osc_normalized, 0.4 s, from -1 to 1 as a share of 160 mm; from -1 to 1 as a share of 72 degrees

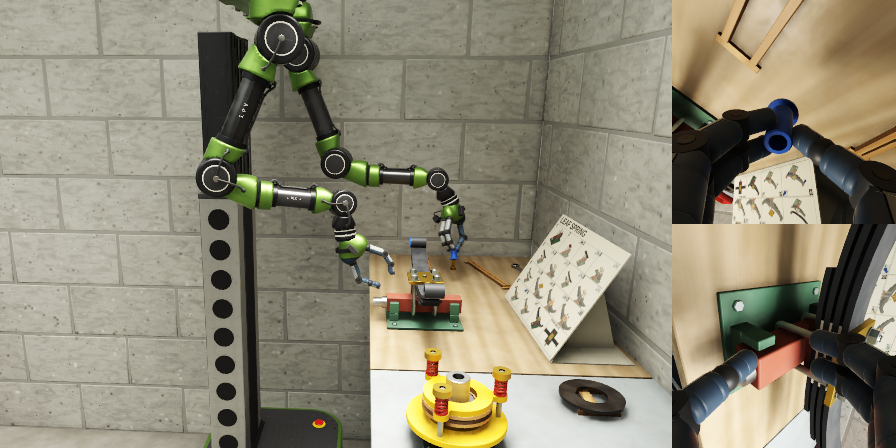R 359 -200 950, 74 -5 -67, 67 15 73, 38, tips 0 -28 145, 12 27 147, -12 27 147. L 602 98 957, -1 -52 -86, 80 51 -31, 9, tips 0 13 144, 12 -14 146, -12 -14 146. Base. Camera 307 -1636 1435, -5 97 -23, 100 6 1

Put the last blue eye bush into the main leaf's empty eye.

[0.083, 0.513, 0.170, 0.318, -0.018, 0.429, 0.40, 0.000, 0.000, 0.000, 0.000, 0.000, 0.000, 0.000, 0.000, 0.000, -0.144, -0.152, 0.168, -0.358, 0.200, 0.351, 1.00, 0.000, 0.000, 0.000, 0.000, 0.000, 0.000, 0.000, 0.000, 0.000, 0.000, 0.000, 0.000]
